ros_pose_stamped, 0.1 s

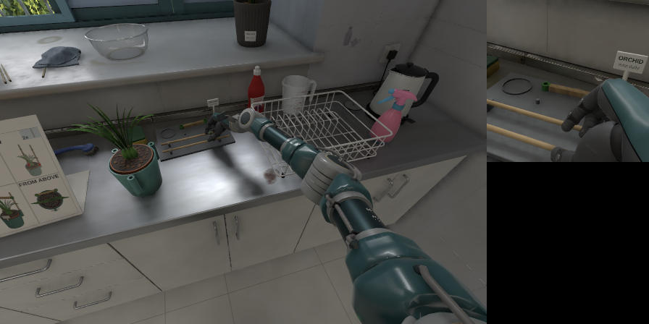R 789 -58 55, 13 59 -79, 96 12 24, 10, tips 15 29 125, 15 64 125, 6 44 74, -9 40 66, -21 39 60. Base. Head -15 46. Camera 133 -24 579, 67 -18 -72, -26 -97 0
pose: {position: {x: 0.7894, y: -0.0576, z: 0.0554}, orientation: {x: -0.600, y: -0.733, z: -0.286, w: 0.146}}
gripper: {position: 0.0102}
thumb: {thumb_x: 0.0147, thumb_y: 0.0288, thumb_z: 0.1248}
index: {index_x: 0.0154, index_y: 0.0644, index_z: 0.1253}
middle: {middle_x: 0.0061, middle_y: 0.0435, middle_z: 0.0741}
ring: {ring_x: -0.0095, ring_y: 0.0402, ring_z: 0.0660}
little: {little_x: -0.0213, little_y: 0.0387, little_z: 0.0597}
base: {forward: 0.0000, left: 0.0000, turn_left: 0.000}
head: {pan: -0.260, tilt: 0.806}

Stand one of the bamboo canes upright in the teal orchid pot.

pose: {position: {x: 0.7903, y: -0.0526, z: 0.0400}, orientation: {x: -0.600, y: -0.733, z: -0.286, w: 0.145}}
gripper: {position: 0.0101}
index: {index_x: 0.0151, index_y: 0.0650, index_z: 0.1254}
middle: {middle_x: 0.0065, middle_y: 0.0433, middle_z: 0.0736}
little: {little_x: -0.0211, little_y: 0.0388, little_z: 0.0598}
base: {forward: 0.0001, left: 0.0002, turn_left: 0.000}
